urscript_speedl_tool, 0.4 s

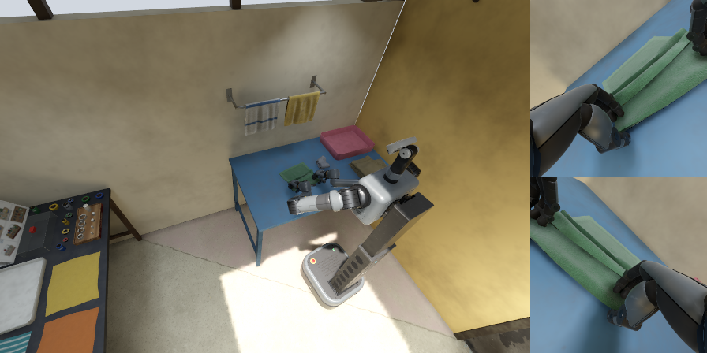R 494 1449 1234, -3 100 6, -56 -7 82, 32, tips 16 23 123, 26 71 125, 6 71 124, -15 72 121. L 303 1445 1132, -3 100 7, 45 8 -89, 31, tips 17 -23 124, 26 -71 125, 6 -71 125, -15 -71 121. Base. Camera 1469, 3 75 66, 100 -5 0

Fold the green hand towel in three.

speedl(in_tool([-0.001, -0.001, 0.010, 0.01, 0.01, 0.00]), a=5) # right
rq_move(169) # right
set_thumb([0.000, 0.000, 0.000]) # right
set_index([0.000, 0.000, 0.000]) # right
set_middle([0.000, 0.000, 0.000]) # right
set_ring([0.000, 0.000, 0.000]) # right
speedl(in_tool([0.000, 0.001, 0.010, 0.00, 0.00, 0.00]), a=5) # left
rq_move(171) # left
set_thumb([0.000, 0.000, 0.000]) # left
set_index([0.000, 0.000, 0.000]) # left
set_middle([0.000, 0.000, 0.000]) # left
set_ring([0.000, 0.000, 0.000]) # left
set_base([0.000, 0.000, 0.000])
